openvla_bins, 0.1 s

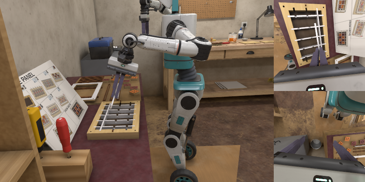R 71 -436 1637, 5 94 35, -23 35 -91, 128. L -102 17 951, -28 89 36, -96 -27 -8, 5. Base. Camera 450, -5 -94 -35

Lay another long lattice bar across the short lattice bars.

128 128 128 128 128 128 255 131 140 116 128 128 132 1 128 128 128
